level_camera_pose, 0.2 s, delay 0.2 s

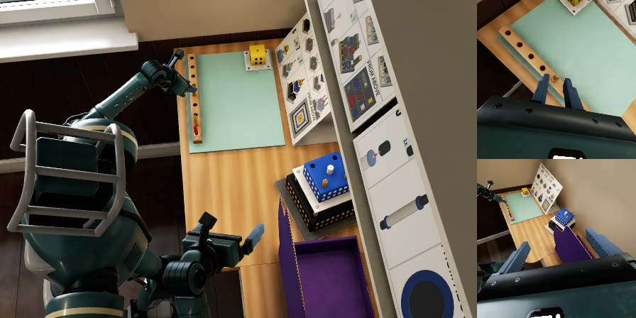R -27 1108 485, 41 56 72, 91 -33 -26, 110. L -187 1534 1188, 45 81 37, 64 0 -77, 28. Base. Camera 1623, -1 86 51, 100 1 0
R493777371541556572591467474110 L453883547545581537564500423028 B500500500

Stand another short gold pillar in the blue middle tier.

L456890549545581537564500423008
